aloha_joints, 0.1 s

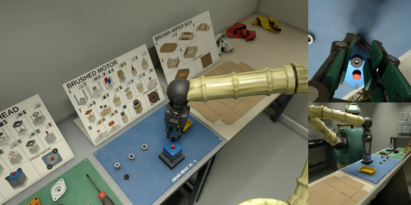R joints 146 42 51 122 -55 -75 103, 575 -151 117, 1 0 -100, -67 -74 0, 24. Torso joints 447. Camera 113 147 890, 61 -28 -74, -40 -92 1
[2.542, 0.728, 0.894, 2.122, -0.955, -1.305, 1.798, 0.21, 0.447]

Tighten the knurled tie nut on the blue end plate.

[2.474, 0.747, 0.975, 2.110, -0.987, -1.349, 1.396, 0.21, 0.447]
